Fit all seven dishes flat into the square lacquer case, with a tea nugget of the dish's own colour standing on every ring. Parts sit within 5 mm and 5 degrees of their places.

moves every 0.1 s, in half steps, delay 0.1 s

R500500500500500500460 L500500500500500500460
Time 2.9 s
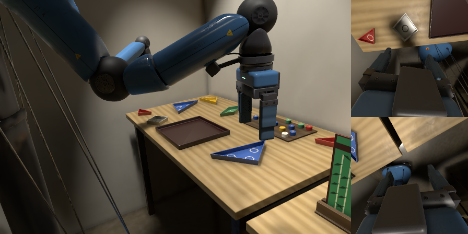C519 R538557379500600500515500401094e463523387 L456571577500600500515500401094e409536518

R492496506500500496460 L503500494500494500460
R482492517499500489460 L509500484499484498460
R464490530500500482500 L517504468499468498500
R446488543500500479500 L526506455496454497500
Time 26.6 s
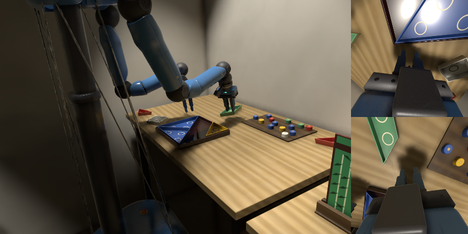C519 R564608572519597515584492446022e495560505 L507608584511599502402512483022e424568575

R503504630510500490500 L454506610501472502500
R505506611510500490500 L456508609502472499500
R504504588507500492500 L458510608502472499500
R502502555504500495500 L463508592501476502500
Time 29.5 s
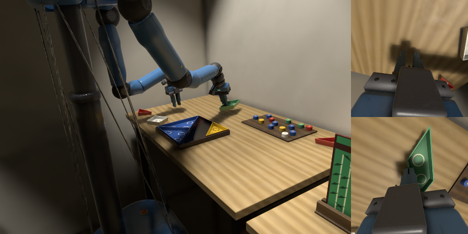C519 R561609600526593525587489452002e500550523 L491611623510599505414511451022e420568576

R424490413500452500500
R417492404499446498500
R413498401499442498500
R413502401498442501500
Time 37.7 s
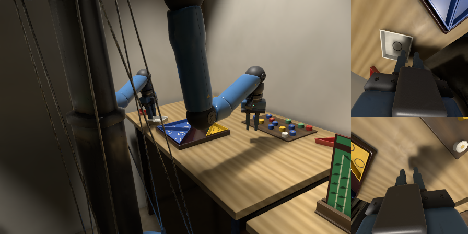C519 R575608498497600509595505470022e516568445 L457611576506599510449512415022e418568500

R615498457504524500500
R618500458504524500500
R618502458504526500500
R616502459504526498500
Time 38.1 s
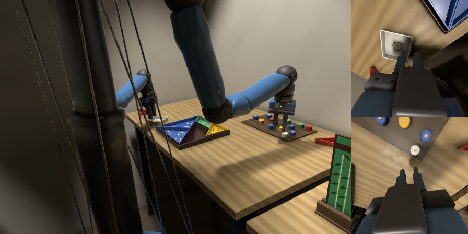C519 R600608489498599513588508454022e530565448 L457611575506599510449512415022e418568500

R616502459504524498500
R618502458505524497500
R618504458505524497500
R614504460506524499500
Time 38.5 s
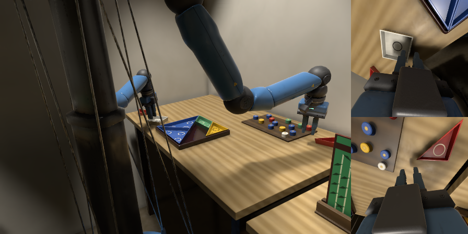C519 R626609480501599517578510439022e548558449 L457611575506599510449512415022e418568500

R598502464504522498500
R578502472504516498500
R550500483502510499500
R528498492501506497500
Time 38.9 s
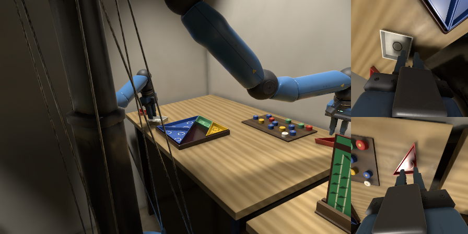C519 R647610472504598520568512428022e566546447 L457611575506599510449512415022e418568500

R510500497
hold
R500498500
hold
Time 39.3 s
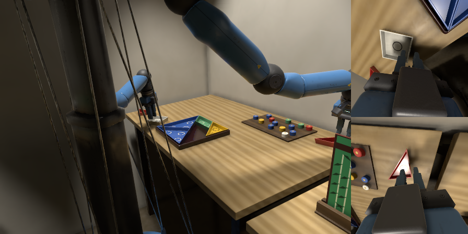C519 R650610470506598520566512426022e569544447 L457611575506599510449512415022e418568500

hold
hold
R499500503
hold
R499500503
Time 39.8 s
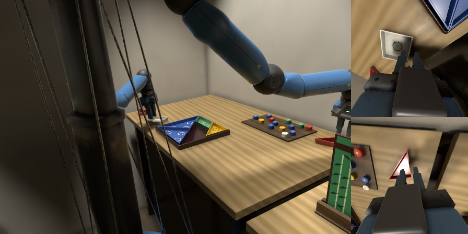C519 R650610471506598520566511426022e569544447 L457611575506599510449512415022e418568500

hold
hold
hold
R500516500
R498534501500502500500
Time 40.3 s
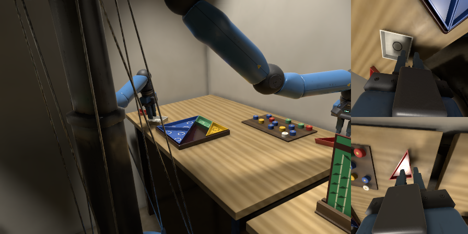C519 R650610471506598520566511426022e569544447 L457611575506599510449512415022e418568500

R498538501
R500532500
R500522500
R499512498500500500478
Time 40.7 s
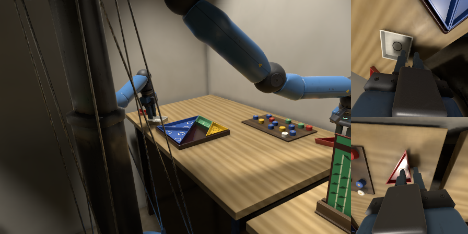C519 R650618471506598520566512425022e570543448 L457611575506599510449512415022e418568500

R499504498
R500500500
hold
hold
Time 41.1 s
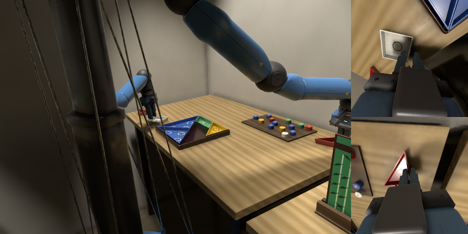C519 R650620471506598520566512425003e570542448 L457611575506599510449512415022e418568500

hold
R500496500
R500478500
R498456501
R488450504500502500500
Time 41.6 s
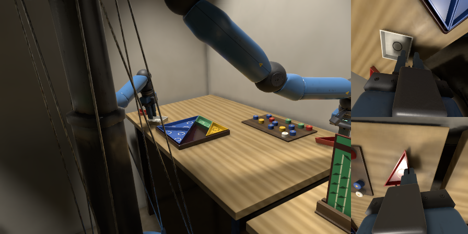C519 R650618471506598520566511425002e570543448 L457611575506599510449512415022e418568500

R474456511500506500500
R446472526500512500500
R419488539500516500500
R400494546501522502500
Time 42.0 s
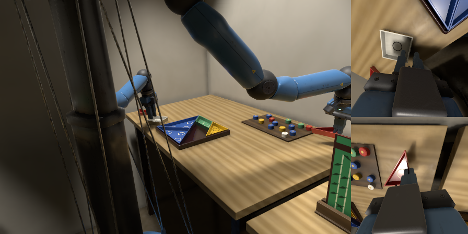C519 R644609474507598520562511422002e561550448 L457611575506599510449512415022e418568500

R389494552501524502500
R386496554501524502500
R386496554501526502500
R386496554500526500500
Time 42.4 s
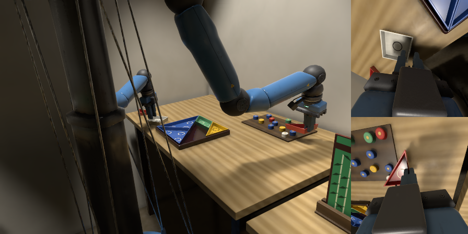C519 R621607485510598518548511413002e540562449 L457611576506599510449511415022e418568500

R386498554501524502500
R386498554501524502500
R386498554501526502500
R386500554501526502500
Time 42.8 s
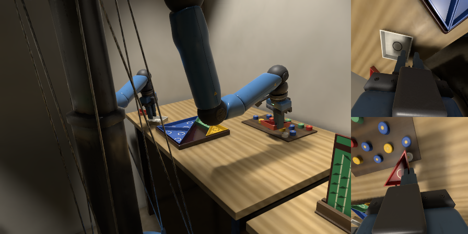C519 R596607497514598516530511405002e521567447 L457611575506599510449511415022e418568500

R386502554501524502500
R386502554500524500500
R386502554501526502500
R386504554501526502500
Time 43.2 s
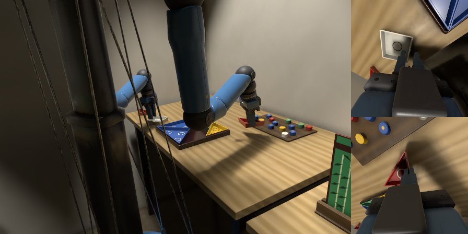C519 R571607508517598513511511401002e511568442 L457611575506599510449512415022e418568500

R387504556501524502500
R385506557501524502500
R385506557501526502500
R386506554501526502500
